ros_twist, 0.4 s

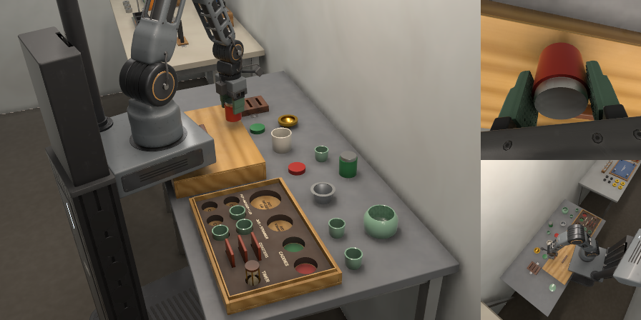R 356 112 931, 0 1 -100, 12 -99 -1, 51. Base. Camera -351 -1250 1725, 39 74 -55, 86 -51 -7

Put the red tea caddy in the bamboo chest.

twist: {linear: {x: -0.038, y: -0.241, z: 0.000}, angular: {x: 0.00, y: 0.00, z: -0.56}}
gripper: {position: 0.047}
cmd_vel: {linear: {x: 0.000, y: 0.000}, angular: {z: 0.000}}
